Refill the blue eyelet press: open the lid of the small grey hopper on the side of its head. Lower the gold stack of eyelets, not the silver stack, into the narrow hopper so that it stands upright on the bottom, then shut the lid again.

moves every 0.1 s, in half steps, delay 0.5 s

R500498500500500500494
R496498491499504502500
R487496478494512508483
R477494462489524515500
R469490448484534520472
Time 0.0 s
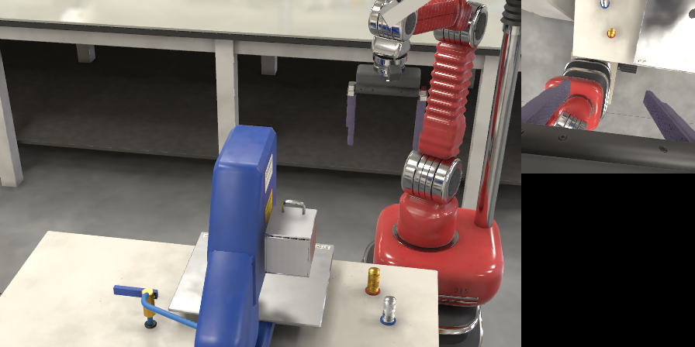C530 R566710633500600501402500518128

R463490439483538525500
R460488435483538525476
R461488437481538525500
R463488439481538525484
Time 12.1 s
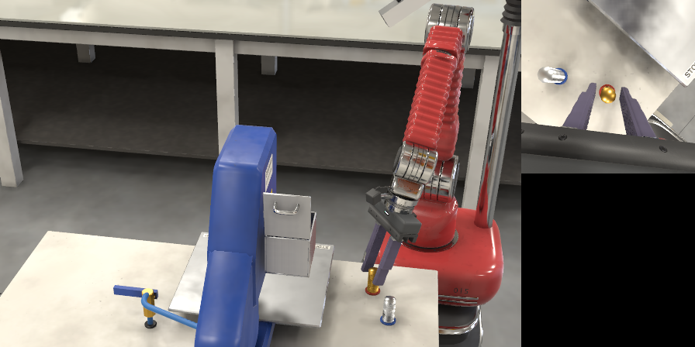C530 R561777604473596489463500593042

hold
hold
hold
R500498500500500500490
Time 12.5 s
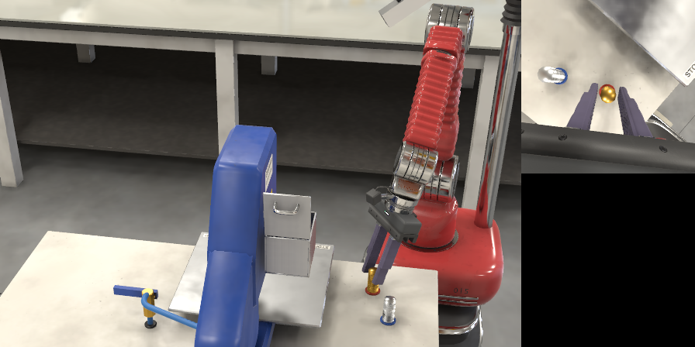C530 R561777604473596489463500593031

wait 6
R500472502
R500444500
R496416493
R492402483
R486398468
R481404455
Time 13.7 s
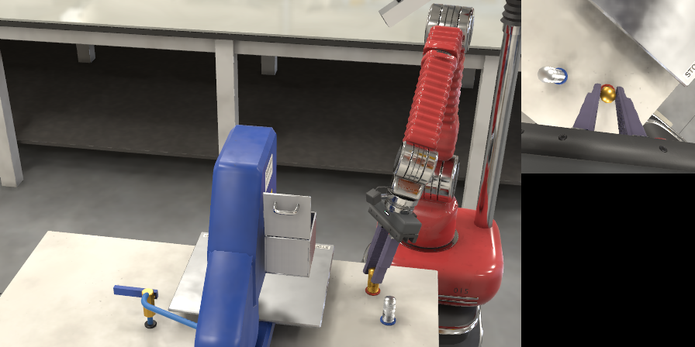C530 R561777604473596489463500593026

R475408448
R475408446
R475410446
R475410444
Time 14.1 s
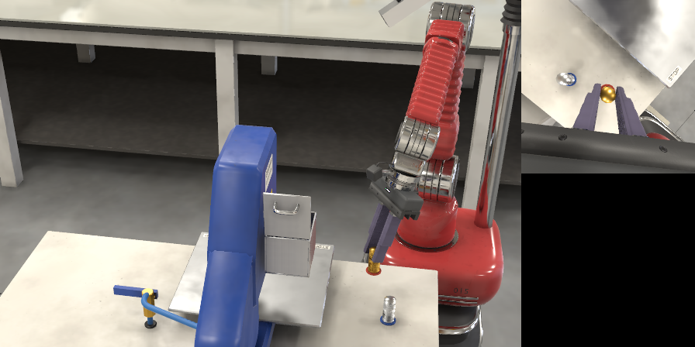C530 R560759602473596489463500593026

R475410444
R475410446
R475412448
R476416450
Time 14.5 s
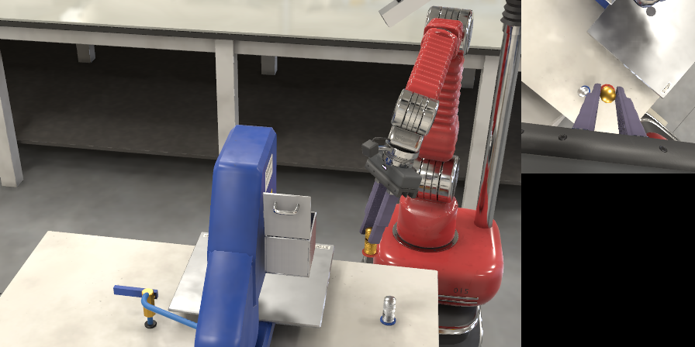C530 R555740591474596489463500593026

R474424453
R471430457
R460440462
R445450468
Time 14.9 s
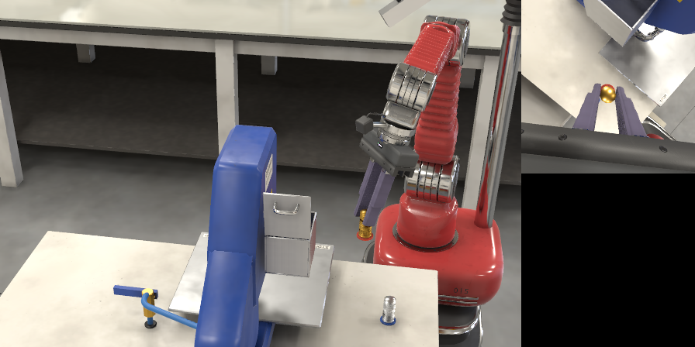C530 R550722579474596490463500593026

R425466477
R408480487
R398496495
R399504499499500502500
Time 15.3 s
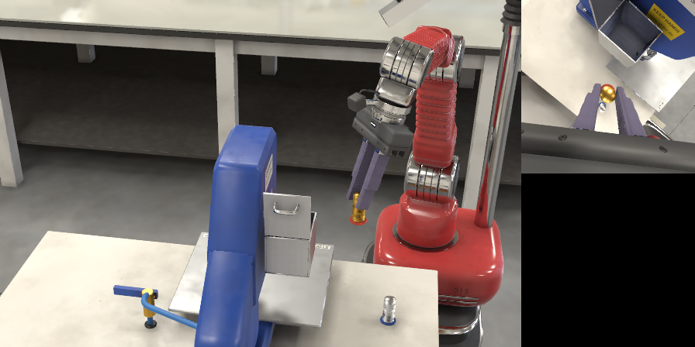C530 R544707570474596489463500593026

R416506501497500505500
R439502502495500505500
R469500501
R490498500
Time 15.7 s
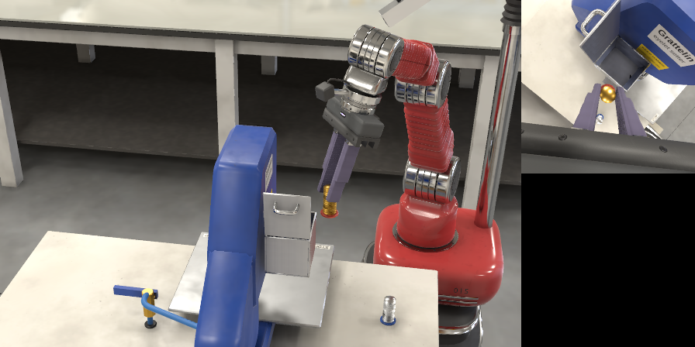C530 R528701565474596489463500593026

R500496500
hold
hold
hold
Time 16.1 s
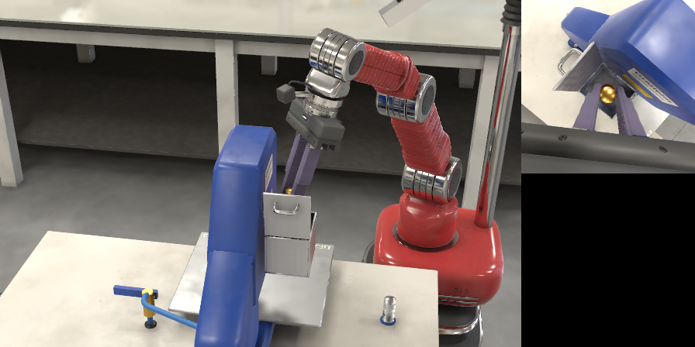C530 R512703565472595487463502593026

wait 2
R502498501
hold
R500496502
hold
R500506502502500500500
R500524500503500497500
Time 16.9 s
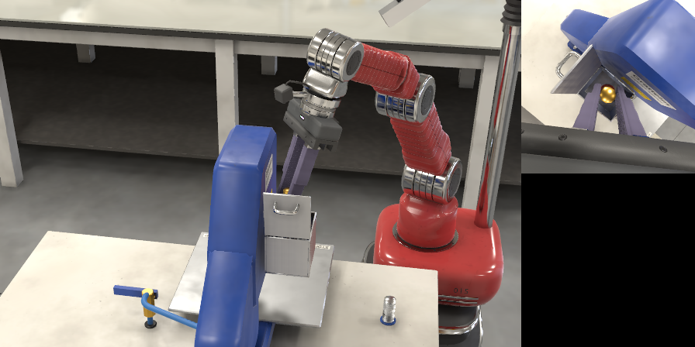C530 R512703565472595487463502593026

R500542500503500497500
R498554500503502497500
R500558502
R500562500
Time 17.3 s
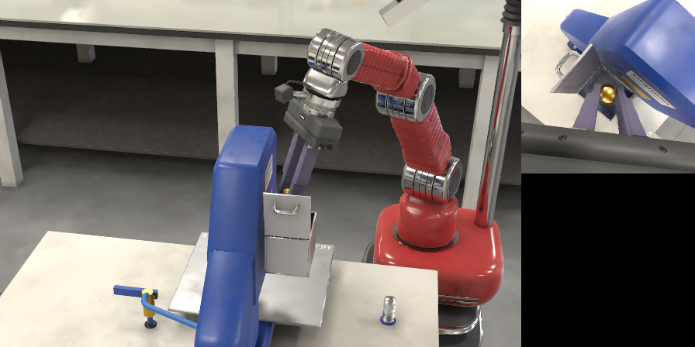C530 R512703565472595487463502593026

R500556502
R500550500
R500536500
R500522500
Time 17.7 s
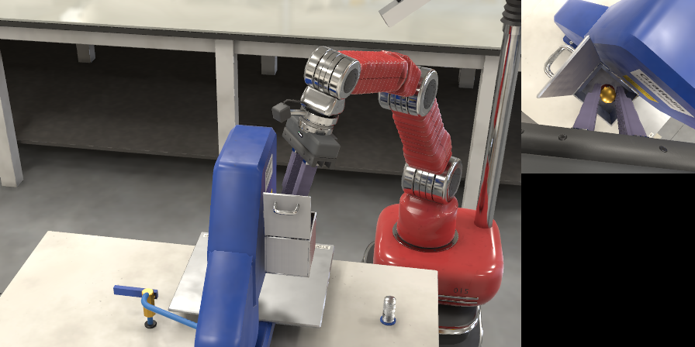C530 R512712565473596490463500593026

R500510500
hold
hold
hold
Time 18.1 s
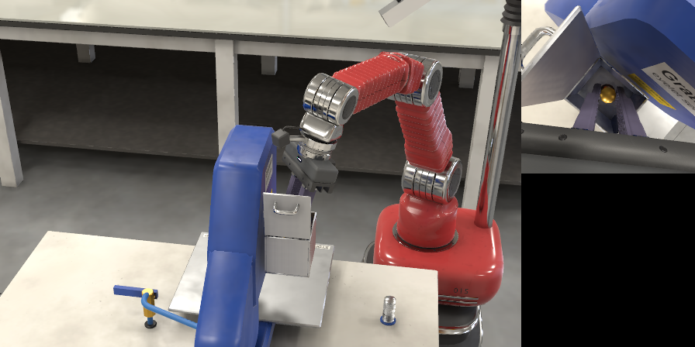C530 R512724565474596490463500593026

R500498502
R500502502
R500504502
R500498500
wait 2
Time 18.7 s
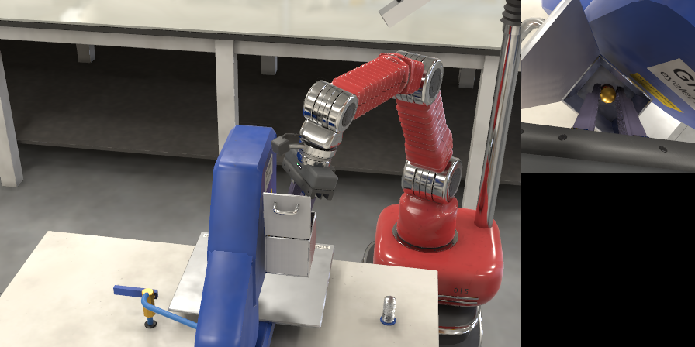C530 R512727565474596490463500593026

hold
hold
hold
R500498502500500500510
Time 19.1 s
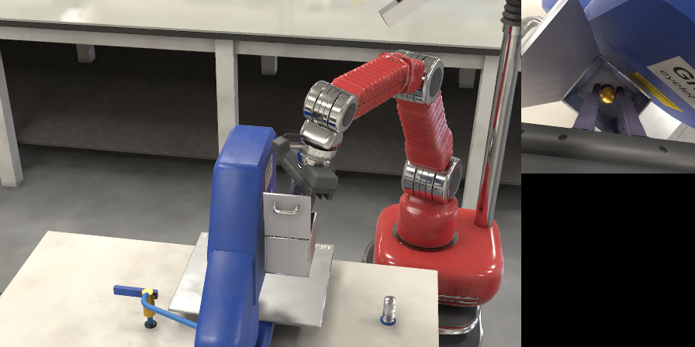C530 R512727565473596490463500593026

R500498502500500500507
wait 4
R500494500
R502476501
R507452503
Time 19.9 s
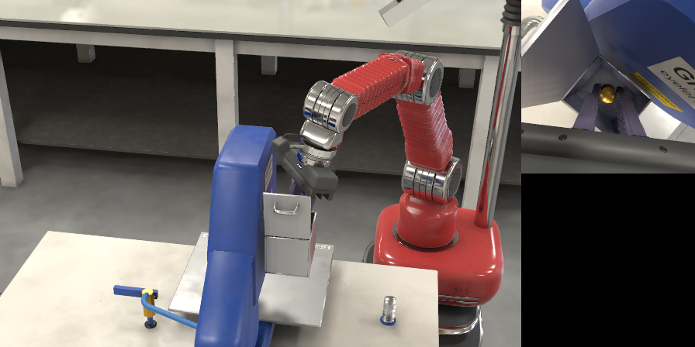C530 R512727565473596490463500593026

R514426505505498503500
R518410506511494510500
R522424505523488519500
R523450503537482528500
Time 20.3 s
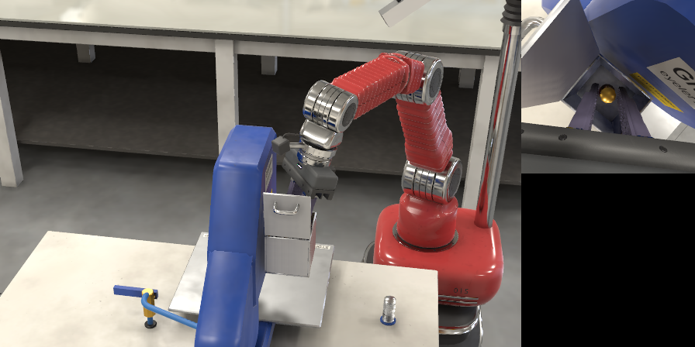C530 R512727565473596490463500593033

R528470496547478534500
R530476495548476538500
R529478491548476538500
R528478489548476538500
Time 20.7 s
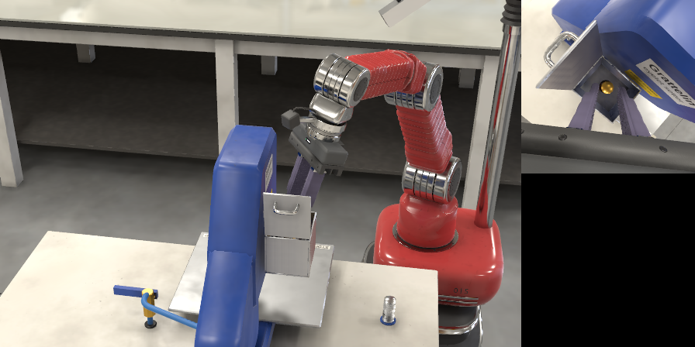C530 R515711566469595494461493592033

R527478483548476538500
R526476479548476538500
R520478471548476538500
R516480465548476538500
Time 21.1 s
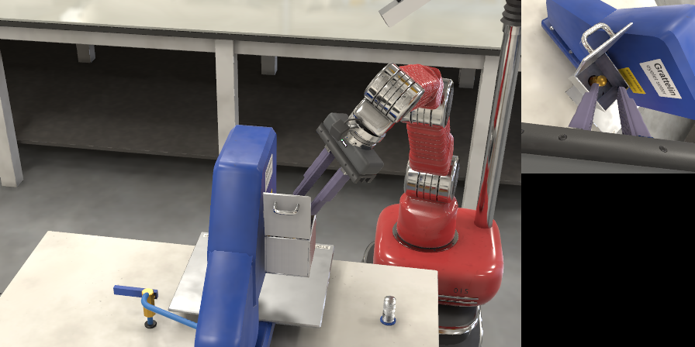C530 R521705565446583515453455576033

R509482461548476538500
R504484456548476538500
R499484453546476538500
R497486451544476537500
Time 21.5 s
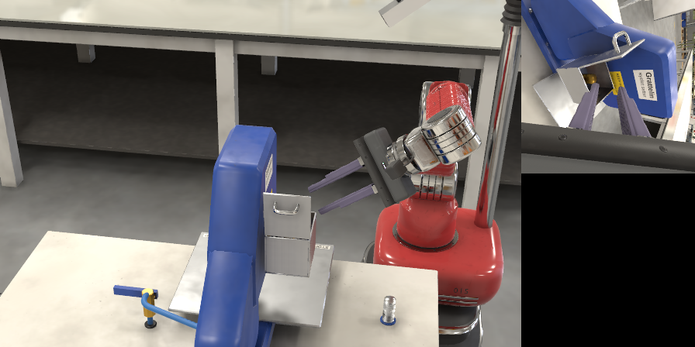C530 R526700561423557528459421546033

R495492452536482529500
R496496456523488519500
R497498470512494509500
hold
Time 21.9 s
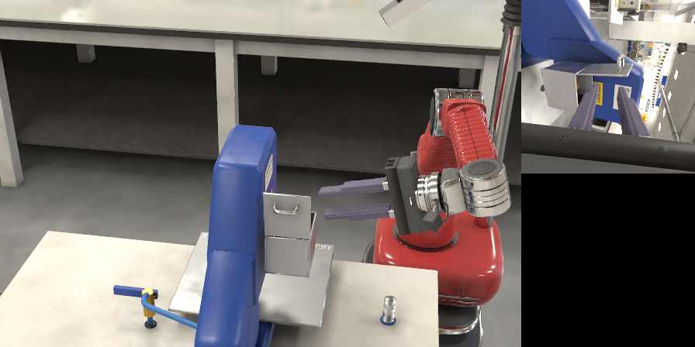C530 R528697552407524527478403509033

hold
hold
hold
hold
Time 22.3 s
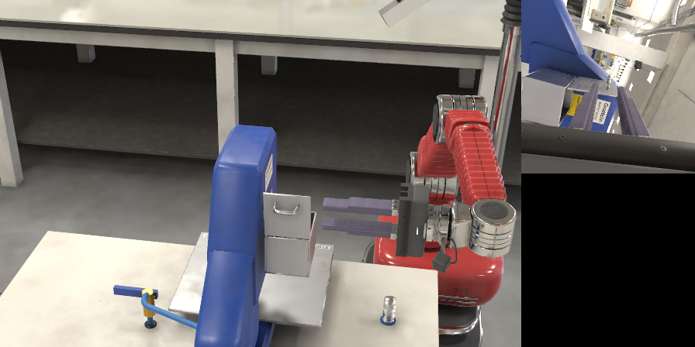C530 R527696543402501519497401485033

R499496502
hold
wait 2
R475498506498500500500
R449498510496500501497
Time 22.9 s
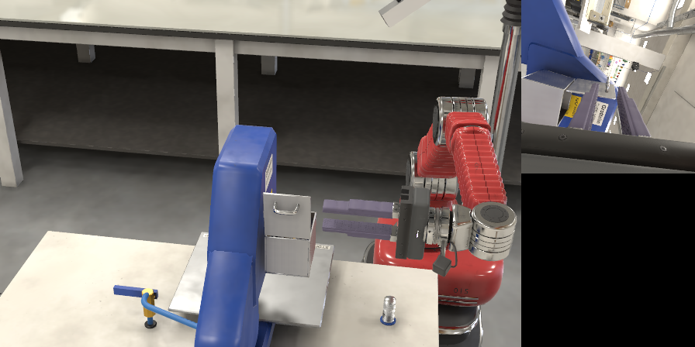C530 R527696542402500518497401484033

R429498515
R428498515
R437498513
R455498509500498500470
R476498504
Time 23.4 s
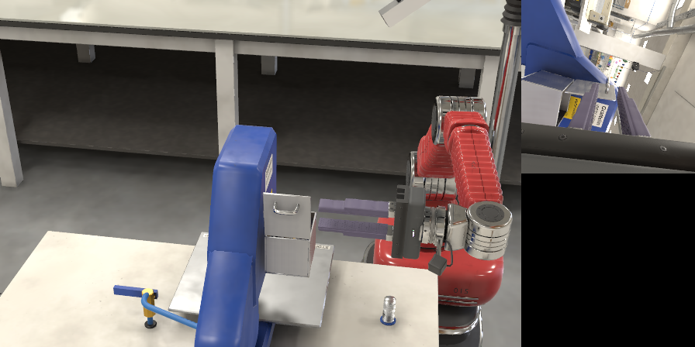C530 R523696543402500518497401485033

R493498504
hold
hold
hold
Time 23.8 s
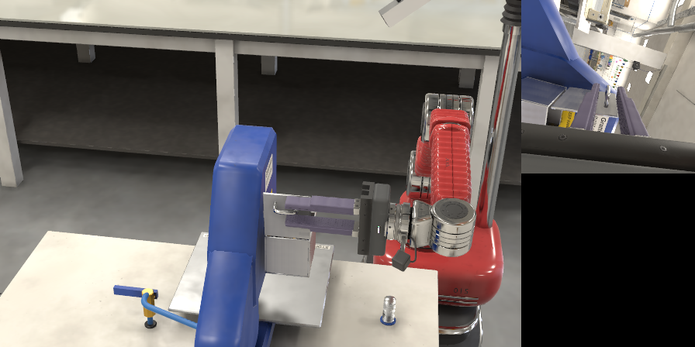C530 R510696545402500518497401486026

R501496504498500500500
R503494512486500503500
R503490520472500504500
R504490528463500507500
R505492532459500508500
R506494534455500509500
